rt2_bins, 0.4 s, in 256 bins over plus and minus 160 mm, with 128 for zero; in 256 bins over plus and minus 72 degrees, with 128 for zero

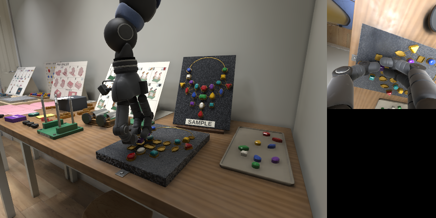R 17 -580 45, -8 -7 -99, 65 -76 0, 2, tips 0 -15 159, 15 5 158, -15 15 161. Base. Camera -388 -424 228, 84 -50 -23, -51 -86 -1

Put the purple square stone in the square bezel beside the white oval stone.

0 136 141 127 128 128 113 255 128 128 128 128 128 128 128 128 128 128 128 128
